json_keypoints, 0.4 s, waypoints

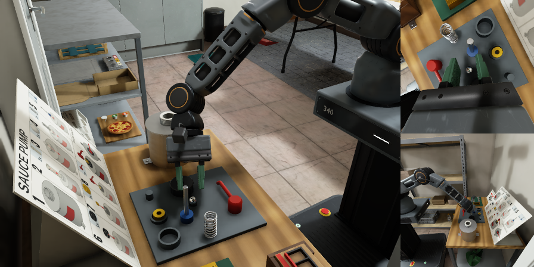R 653 12 77, 28 60 -75, 91 -41 0, 34. Camera 911 534 577, -40 -74 -54, -87 49 -2
{"arm": {"points": [619.5, -60.8, 167.2, 628.5, 22.7, 77.4, 677.3, 0.5, 77.6]}}

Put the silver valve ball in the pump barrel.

{"arm": {"points": [616.2, -64.0, 140.2, 624.6, 20.0, 50.8, 673.6, -1.9, 51.0]}}
